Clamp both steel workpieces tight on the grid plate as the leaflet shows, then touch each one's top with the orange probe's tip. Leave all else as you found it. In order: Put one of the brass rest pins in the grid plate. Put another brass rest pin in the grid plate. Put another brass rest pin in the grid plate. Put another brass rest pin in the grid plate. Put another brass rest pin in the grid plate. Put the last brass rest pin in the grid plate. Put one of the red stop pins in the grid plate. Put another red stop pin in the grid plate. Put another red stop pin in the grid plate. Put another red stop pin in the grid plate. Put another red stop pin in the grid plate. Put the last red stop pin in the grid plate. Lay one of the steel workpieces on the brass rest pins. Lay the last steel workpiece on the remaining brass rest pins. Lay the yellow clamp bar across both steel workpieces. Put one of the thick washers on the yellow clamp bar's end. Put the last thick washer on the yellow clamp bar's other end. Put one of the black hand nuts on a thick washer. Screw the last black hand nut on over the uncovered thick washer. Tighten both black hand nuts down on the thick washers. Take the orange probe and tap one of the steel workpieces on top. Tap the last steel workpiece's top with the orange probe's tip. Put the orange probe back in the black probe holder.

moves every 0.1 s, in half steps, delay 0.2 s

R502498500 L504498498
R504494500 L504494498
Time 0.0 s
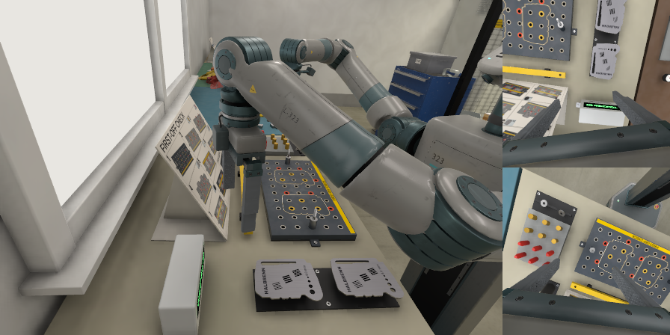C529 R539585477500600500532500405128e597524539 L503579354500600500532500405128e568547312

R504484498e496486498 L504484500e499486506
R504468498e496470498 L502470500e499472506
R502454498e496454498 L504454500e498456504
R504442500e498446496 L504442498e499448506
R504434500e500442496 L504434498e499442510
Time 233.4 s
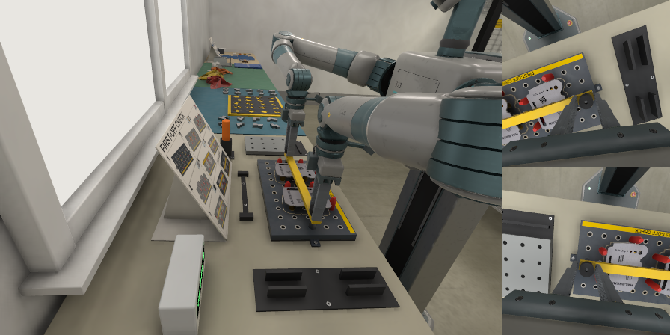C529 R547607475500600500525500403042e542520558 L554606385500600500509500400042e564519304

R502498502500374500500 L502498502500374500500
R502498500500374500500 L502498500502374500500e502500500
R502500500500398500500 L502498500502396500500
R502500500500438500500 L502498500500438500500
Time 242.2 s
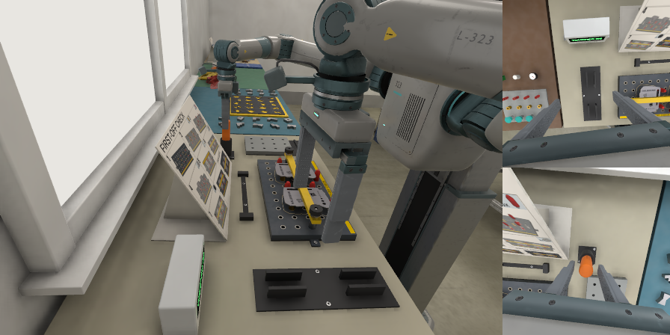C529 R485592495500600500500500600056e542524559 L535565336500600500484500599128e601508283

hold
R502498502500500500460
R502498502500500500460
R502498502500500500460
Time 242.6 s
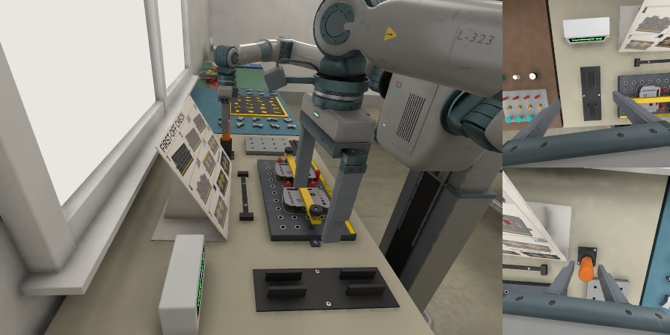C529 R485595495500600500500500600056e542524559 L535565336500600500484500599128e601508283

R502498500500500500490
R502498500500500500490
R502498500500500500490
hold
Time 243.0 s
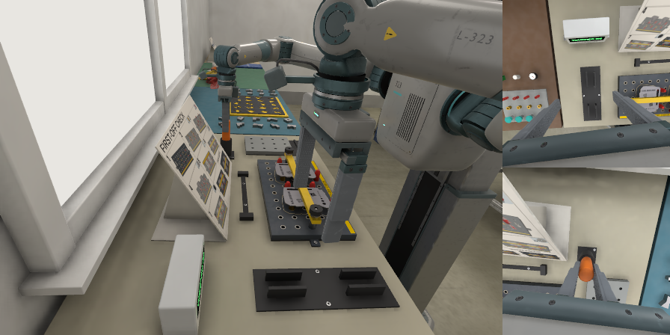C529 R485595495500600500500500600031e542524559 L535565336500600500484500599128e601508283

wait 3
R502480500
R502458500e502474496
R502426500
R504402498
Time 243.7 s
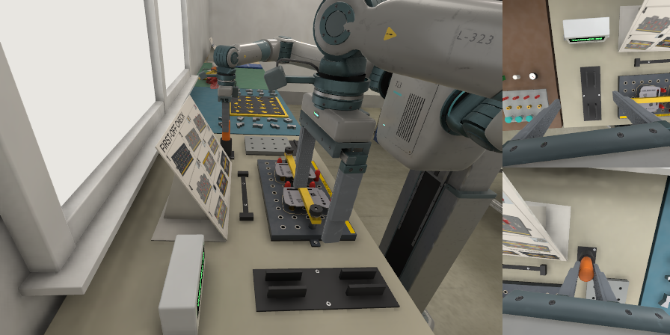C529 R485593495501600501500499600031e542523558 L535565336500600500484500599128e601508283

R511388493
R524388483
R550414461
R576442440500500500500
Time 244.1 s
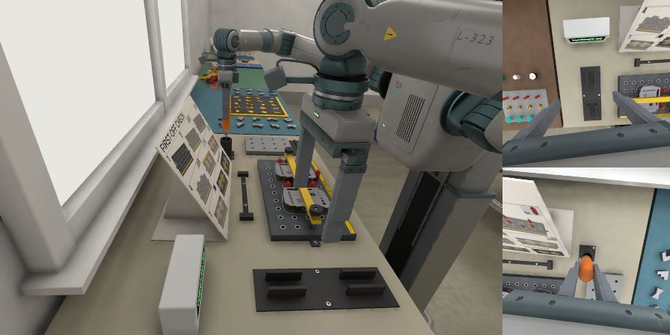C529 R486577494500600500500500600031e543514558 L535565336500600500484500599128e601508283

R595472426
R600486421
R602496419e489480475
R602498419e487478469
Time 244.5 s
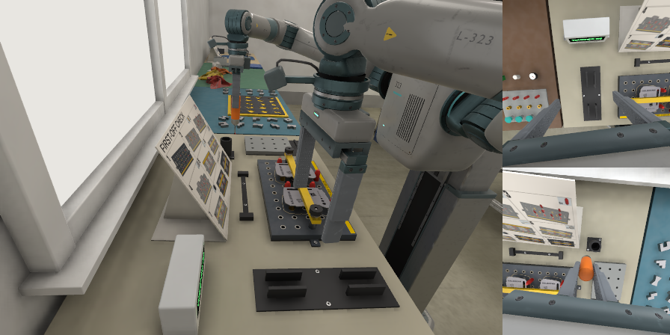C529 R499567484499600500500500600031e543509556 L535565336500600500484500599128e601508283

R602498419e484478461
R604498419e481480456
R602500419e478478448
R602504419
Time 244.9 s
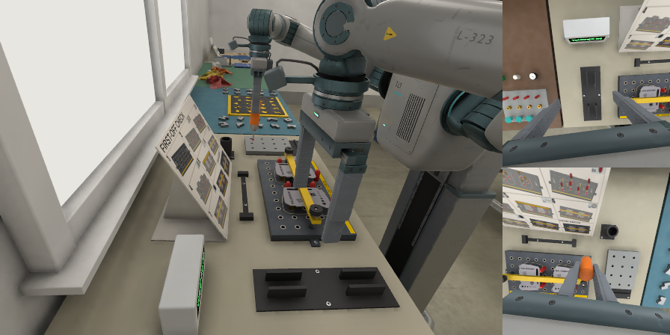C529 R517567469500600501500499600031e541504549 L535565336500600500484500599128e601508283

R597520423
R589542430
R565564449
R541574470
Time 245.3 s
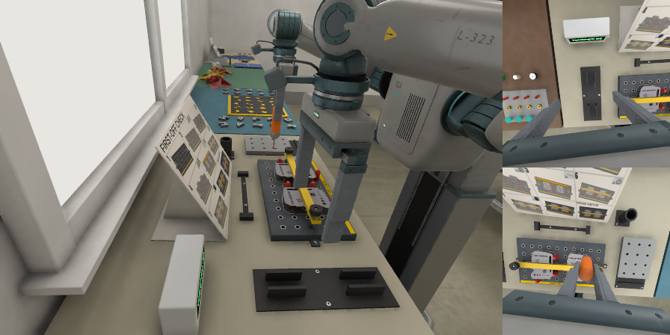C529 R534569455500600501500499600031e536501538 L535565335500600500484500599128e601508283

R521562488
R510542499
R504526502
R504516502
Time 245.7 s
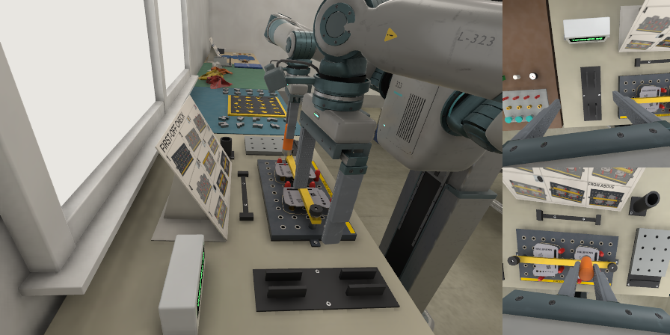C529 R541581450500600500500500600031e533507534 L535565335500600500484500599128e601508283

R502510500
hold
hold
L500498502
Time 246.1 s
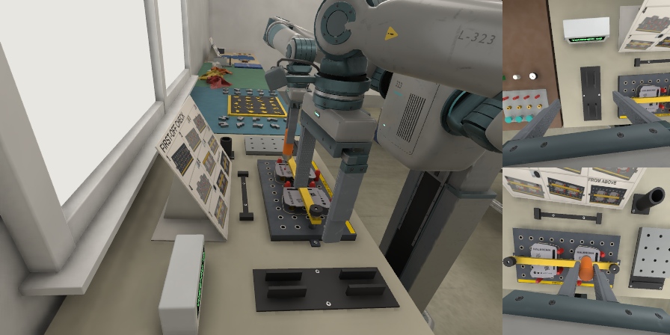C529 R541583450500600501500499600031e532507533 L535565336500600500484500599128e601508283

R502508502
R502506502
R502490500
R503470492e503482494
R504450461e498466464
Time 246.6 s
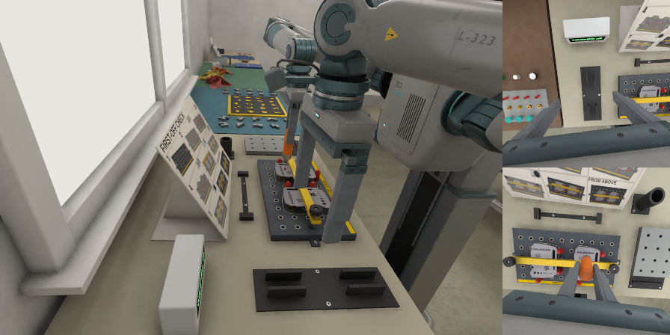C529 R541583450500600501500499600031e532507533 L535565335500600500484500599128e601508283

R508442427e490458427
R511456396e483466393
R509476378e481478375
R511494372e482492369
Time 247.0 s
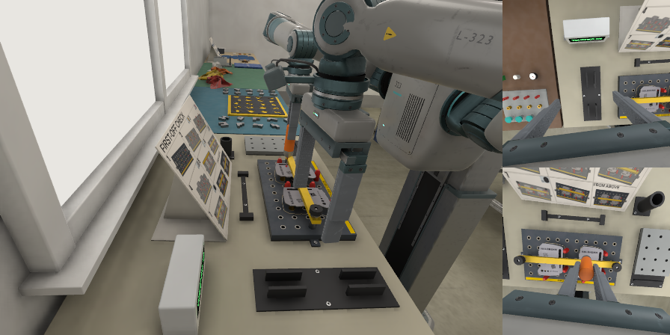C529 R542576441501600500500500600031e531501522 L535565336500600500484500599128e601508283

R509506374e487502373
R509526392
R507542417
R507544451
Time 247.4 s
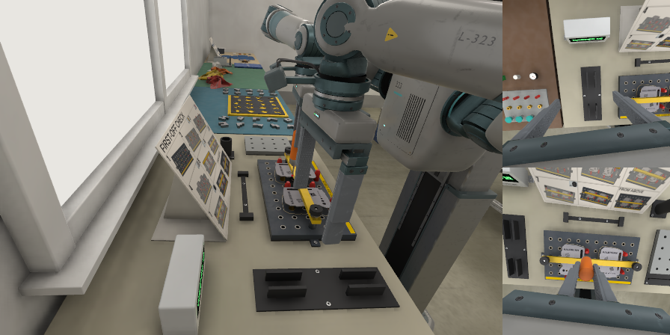C529 R543575418501600501500499600031e529500499 L535565335500600500484500599128e601508283

R504534479
R502524498
R502518502
R502510502
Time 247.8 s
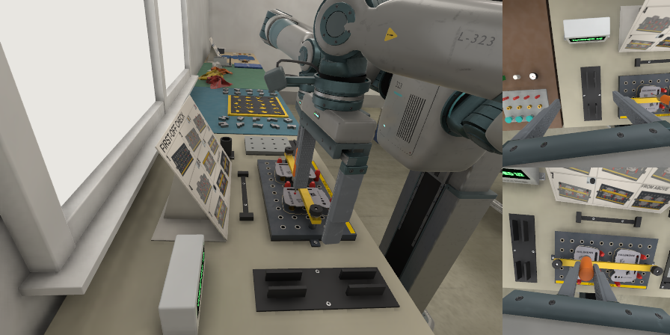C529 R544582410500600501500499600031e528504492 L535565335500600500484500599128e601508283

hold
hold
hold
hold
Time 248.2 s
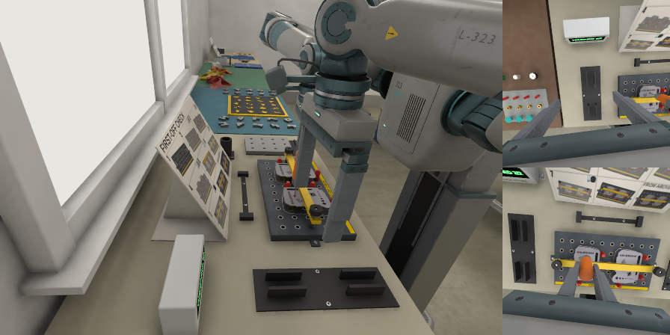C529 R544583410500600501500499600031e528504492 L535565335500600500484500599128e601508283

R500490504
R497470508
R486442524
R475422545
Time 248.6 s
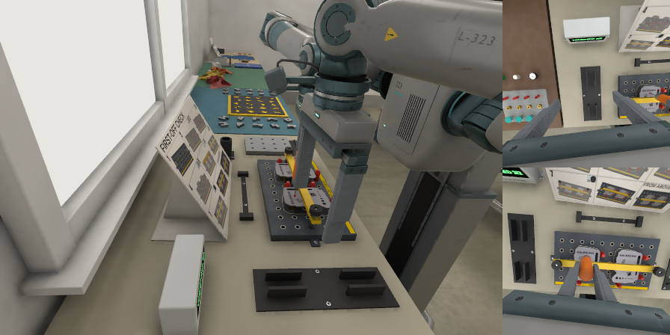C529 R544583410500600500500500600031e528504493 L535565335500600500484500599128e601508283

R457434573
R441456593
R433482606
R429492608
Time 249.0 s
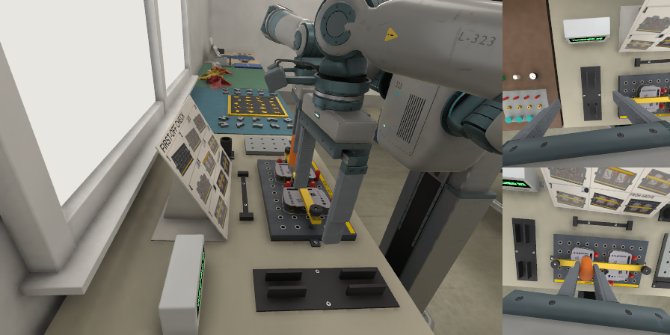C529 R538572418500600500500500600031e529499505 L535565335500600500484500599128e601508283

R429498608
R431496608
R431498608
R431498608e521518586
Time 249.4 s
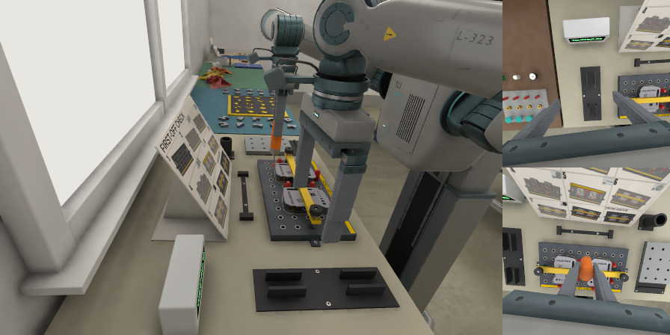C529 R525570437501600500500500600031e531503524 L535565335500600500484500599128e601508283

R431498608e525516582
R431498608e526514576
R431496608
R431498608
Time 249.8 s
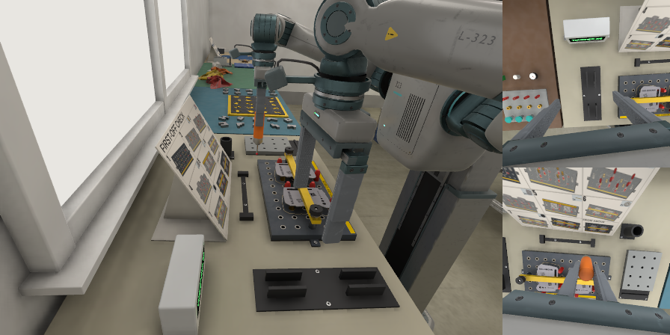C529 R512570456501600500500500600031e535506539 L535565335500600500484500599128e601508283

R431498608
R431498610
R431500608
R433508606
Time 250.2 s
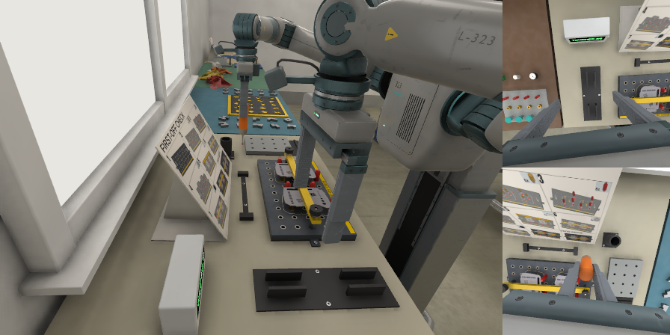C529 R499570474501600500500500600031e540509551 L535565335500600500484500599128e601508283

R445528588
R459548567
R478560539
R490560515
